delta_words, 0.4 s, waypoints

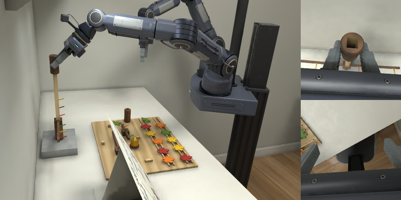R -16 305 1449, 0 100 0, 12 0 99, 110. L -334 245 959, -68 70 -22, -32 -1 95, 30. Base. Camera 591, 2 36 93, 100 -6 0

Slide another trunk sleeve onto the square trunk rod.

R right 0 tipaway 0 L down 125 away 1 close 10 B500500500
